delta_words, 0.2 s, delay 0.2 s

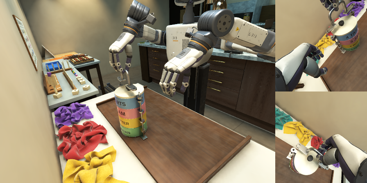R -72 169 565, 1 100 0, -83 1 -56, 6, tips 16 36 124, 21 58 125, 5 56 125, -12 55 121, -28 54 109. L 105 220 445, -3 100 -2, 98 3 21, 36, tips 15 -21 124, 22 -72 125, 4 -72 125, -12 -73 122, -28 -74 110. Base. Camera 488, -4 43 90, 99 10 0

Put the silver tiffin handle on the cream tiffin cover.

R right 7 down 3 near 1 tipaway 1 ccw 4 tipleft 1 close 6t499518494i500488496m500493497r500499499l500501500 L right 0 open 1t500500500i500500500m500500500r500501500l500501500 B500500500
